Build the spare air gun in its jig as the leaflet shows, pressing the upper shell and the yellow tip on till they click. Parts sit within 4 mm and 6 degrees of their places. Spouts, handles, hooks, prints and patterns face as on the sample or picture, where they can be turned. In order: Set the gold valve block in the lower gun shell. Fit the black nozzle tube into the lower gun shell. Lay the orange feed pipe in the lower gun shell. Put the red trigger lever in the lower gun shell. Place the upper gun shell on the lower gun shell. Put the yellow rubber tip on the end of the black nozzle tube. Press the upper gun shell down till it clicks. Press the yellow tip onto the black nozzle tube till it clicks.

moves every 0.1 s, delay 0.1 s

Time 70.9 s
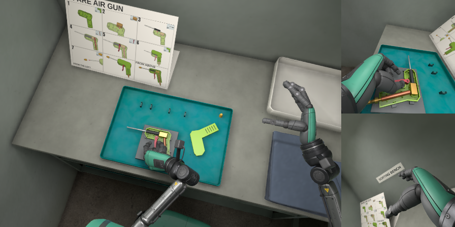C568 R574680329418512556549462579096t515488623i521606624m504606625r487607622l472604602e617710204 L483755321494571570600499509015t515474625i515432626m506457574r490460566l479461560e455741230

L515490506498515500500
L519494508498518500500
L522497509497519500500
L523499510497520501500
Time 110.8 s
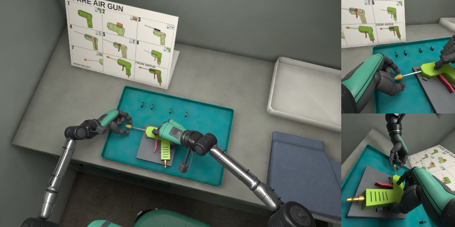C568 R492758329473595517419468549041t513504624i516575624m506544569r490541561l479540555e581707251 L456762341561578487478500402016t515475624i515432625m506456574r490460566l478461560e403719242

Ri500501501
Rt502508501
Rt502506501i499503501m500500501l501500500
Rt502505501i499504501m500500502r500500501l501500501 Lt500495500i500505500
Rt502506500i499503501m500500503r500500502l501500502 L498501501
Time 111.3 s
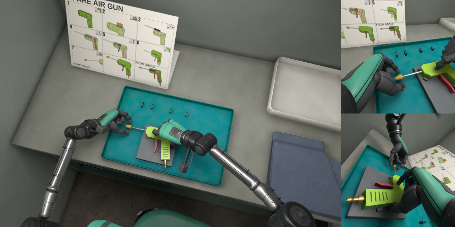C568 R492758329473595518419468549041t513503624i515575624m506544568r490541560l479540554e581707251 L456762341561578487478500402015t515474624i515432625m506456574r490460566l478461560e403719243

Rt502508500i500502501m500500501r500500501 Li500505500
Rt502509500i500501500l500501500 Lt500496500i500505500
Rt502508501i500502501m500500498r500500499l500500499 Lt500497500i501505500
Rt502507501i500503501m500500499 Lt500497500i501505500
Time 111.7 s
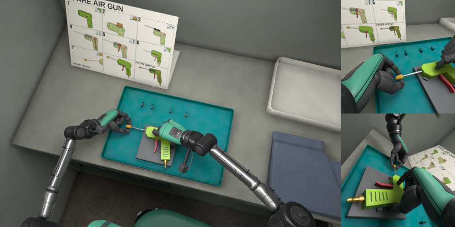C568 R492758329473595518419468549041t513503624i515575624m506544568r490541561l479541555e581707251 L456762341561578487478500402006t515469624i515439626m506457574r490460566l478461560e403719242

Rt502506501i500504501l500499500 Lt500496500i501506500
Rm500500502r500500501l500500501 Lt500496500i500505500
Rt502508500i500502500 Lt500499500i500502500
Rt502509500i500500501m500500501r500501500l501500500 Lt501495498i501506497m500500499r500500499l501500499
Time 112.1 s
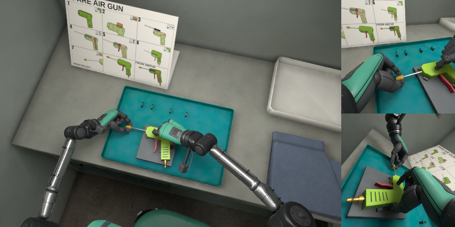C568 R492758329473595518419468549041t513504624i516575625m506544569r490541561l478540555e581707251 L456762341561578487478500402003t515467625i516442626m506457574r490460566l478461560e403719242

Rt502510500i500499500m500500498r500501498l501500499 Lt501491497i502510496m500500497r500500497l501500497
Rm500500497l500501498 Lt501488496i502511495
Rt502509500i500501500r500500498 Li502510497m500500497r500500497
Rt502507501i500502501l500500499 Lm500500497r500500497l501500497
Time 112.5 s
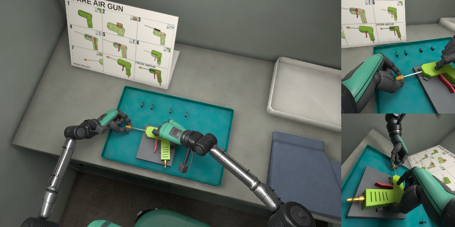C568 R492758329473595518419468549041t513504624i516575624m506544567r490542559l478541554e581707251 L456762341561578487478500402002t515466624i517443625m506456571r490460563l479461557e403719242

Ri500503501m500500501r500500501l501499501 Lm500500497
Rt502506500m500500502 Li501511496m500500497r500500497
Rt502507500i500502501 Lm500500497r500499497l500500498
Rt502510500i500499500m500501500 L498501503
Rt502509501i500500501m500500499r500500499l500501499 L496501504m500500497r500499498l500499498
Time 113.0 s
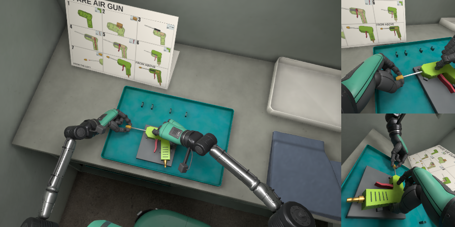C568 R492758329473595518419468549041t513503624i516575624m506544568r490542560l479540555e581707251 L456762341561578487478500402002t515466624i516443625m506456567r490460559l479461553e403719243

Rt502508501i500502501 L495501504
Rt502506501i499503501 L496501503m500500497r500499498
Rm500500501r500499501l500499501
Rt502506500m500500502 Lm500499498l500499499
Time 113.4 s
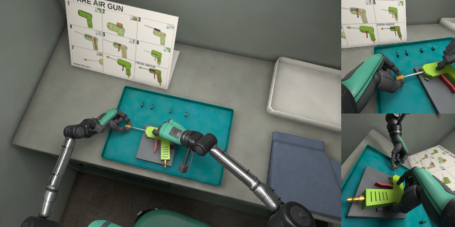C568 R492758329473595518419468549041t513504624i515575625m506544568r490541560l479540554e581707251 L455762342561578486478500402002t516466624i516443625m506456564r490459557l479460552e403719243

Rt502507500i500501500m500500501 Lr499499499
R498507500i500502500m500500501 L498501502t500494498i501506498r500499500
R500505500t503504501i500507501m500500502r500500502l501500502 L500501501t500499500i500501500m500501501r500500501l500501501
R502502499t503500500i500512501m500500505r499501503l501499503 Lt500501500i500499500r500501500
R503499499t502498500i499513501m500500505r499500504 L500501500t500501500i500498500r500501500
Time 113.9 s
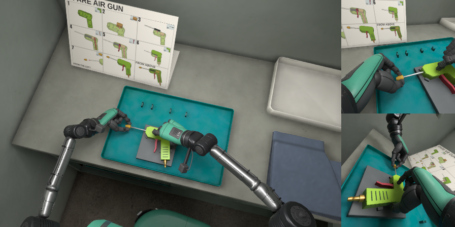C568 R493758329474595517418469549043t513506624i515584626m506543572r490541563l479539557e582707250 L455762342561578486478500402004t516468624i516442626m506456564r490459557l478460552e403719243

R503497499t502497500i500509500r500500502l500500502 Lt500502500i499498500
Rt502497500r500500502l500500502 Lt500502500i499497500
R501498499r500500502 Lt500507500i499491500m500500502r500500502l501500502
Lt500506500m500500504r500501506l501502503
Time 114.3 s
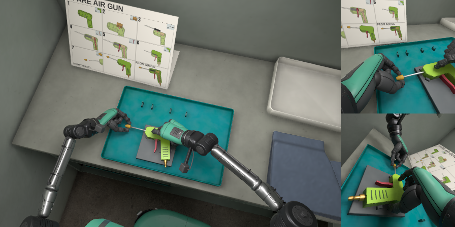C568 R493757329474595517418469549049t516503624i515590626m506544574r490541565l479539559e583707250 L455762342561578486478500402008t515470624i515438626m506456564r490459557l478460553e403719243

Rt500501500r500499501 Lt500504500l500501505
Lm500500507r500500503
Lr500500502l500500502
L501499499m500500505r500500502l501500502
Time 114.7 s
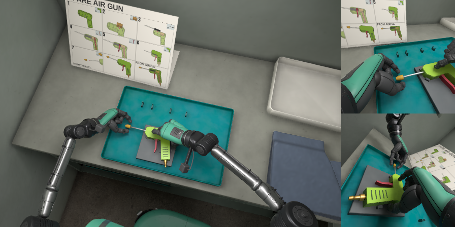C568 R493757329474595517418469549049t515503624i515590626m506544574r490540566l479539560e583707250 L455762342561578486478500402016t515475624i515432626m507457572r491460563l478462557e403719243

hold
L501499499m500500502r500500502
Lr500500502l500499501
hold
hold
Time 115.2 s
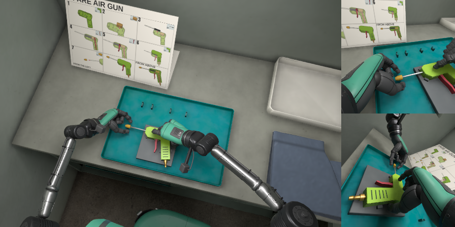C568 R493757329474595517418469549049t515503624i515590626m506544574r490540566l479539560e583707250 L456762342561578486478500402015t515475624i515432626m507457574r491460566l479461559e403719243

R502495499 L499496500
R504488499 L497491500
R507479498499502500500e513489501 L493482501
R510473496496506501500e517486501 L489474501
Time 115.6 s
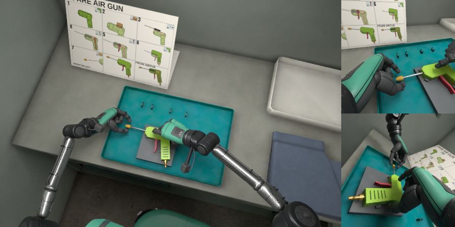C568 R495753328474595516419469550049t515503624i515590626m506544574r490540566l479539560e586705250 L454758342561578486478500402015t515475624i515432626m507457574r491460566l479461559e402718243

R514472493493510502500 L482468501
R517475491491514503500 L476467500
R519479488489516504500 L474470499
R519481487489517504500 L476477499
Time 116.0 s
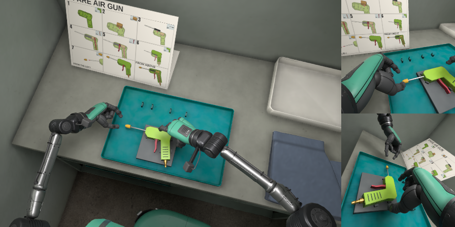C568 R501742324472595510431473567048t515503624i515590626m506544574r490540566l479539560e594701248 L446745342561578487478500402015t515475624i515432626m507457574r491460566l479461559e397713242

R518485487490515503500 L482485499
R515487489491513503500 L488490500
R511491492493509502500 L494495500
R507494495496506501500
